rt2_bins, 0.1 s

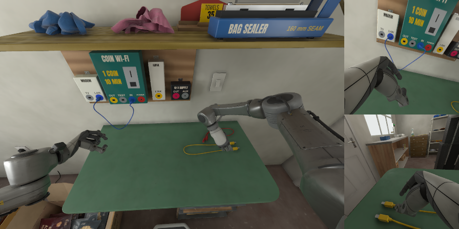R 528 -364 53, 2 -65 -76, -100 2 -3, 14, tips 15 29 135, 17 72 136, 6 47 80, -11 43 72. L 474 273 209, 25 -70 -67, -94 -33 0, 14, tips 16 -29 122, 18 -73 123, 7 -47 80, -11 -43 71. Base. Head -3 42. Camera 139 -4 671, 74 -4 -67, -5 -100 0

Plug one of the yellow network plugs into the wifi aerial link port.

0 129 128 129 129 130 133 220 128 128 128 128 128 128 128 128 128 128 128 128 128 128 128 128 128 128 219 128 128 128 128 128 128 128 128 128 128 128 128 128 128 128 128 128
